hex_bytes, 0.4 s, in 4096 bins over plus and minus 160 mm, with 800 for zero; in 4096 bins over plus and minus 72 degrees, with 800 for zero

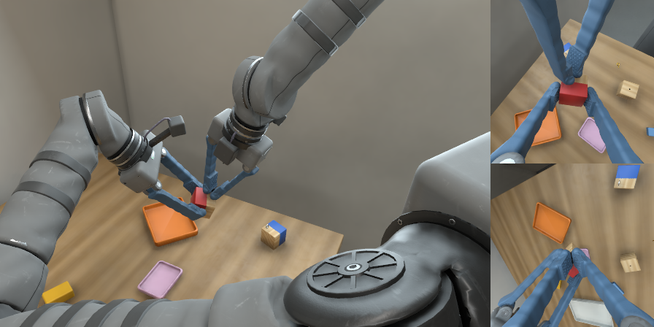R -45 482 590, -33 93 19, 78 38 -50, 1. L -80 505 581, 59 78 19, 3 22 -98, 38. Camera 672, 2 58 81, 100 -3 0

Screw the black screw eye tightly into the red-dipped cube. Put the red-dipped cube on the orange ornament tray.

8018018008077FB82FD77800800800800800800FF2
